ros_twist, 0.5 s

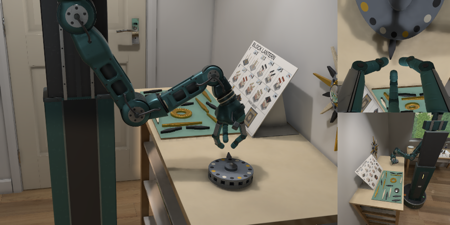R 107 469 64, -12 3 -99, -62 -78 5, 27, tips 0 -22 152, 19 11 152, -18 11 152. Base. Camera 1399 -47 742, -90 22 -39, 23 97 2

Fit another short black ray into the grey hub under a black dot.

twist: {linear: {x: -0.143, y: 0.021, z: 0.006}, angular: {x: -0.01, y: 0.80, z: -1.65}}
gripper: {position: 0.029}
thumb: {thumb_x: 0.000, thumb_y: -0.002, thumb_z: 0.000}
index: {index_x: 0.002, index_y: 0.002, index_z: 0.000}
middle: {middle_x: -0.003, middle_y: 0.000, middle_z: 0.000}
cmd_vel: {linear: {x: 0.000, y: 0.000}, angular: {z: 0.000}}
